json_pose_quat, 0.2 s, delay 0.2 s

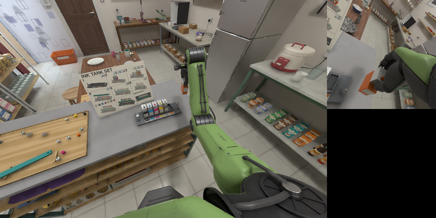R 657 -267 238, 2 -15 -99, 99 -12 3, 36, tips 15 22 124, 24 73 125, 6 73 125, -10 43 55. Base. Camera 127 -17 622, 65 -14 -75, -21 -98 0
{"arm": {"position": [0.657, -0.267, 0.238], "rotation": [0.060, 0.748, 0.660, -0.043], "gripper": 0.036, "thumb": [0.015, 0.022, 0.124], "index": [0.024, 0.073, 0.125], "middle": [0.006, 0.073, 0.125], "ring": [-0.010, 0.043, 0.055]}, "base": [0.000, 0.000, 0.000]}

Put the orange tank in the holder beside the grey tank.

{"arm": {"position": [0.658, -0.225, 0.223], "rotation": [0.059, 0.708, 0.702, -0.041], "gripper": 0.021, "thumb": [0.017, 0.044, 0.118], "index": [0.023, 0.062, 0.123], "middle": [0.005, 0.062, 0.122], "ring": [-0.010, 0.042, 0.056]}, "base": [0.000, 0.000, 0.001]}
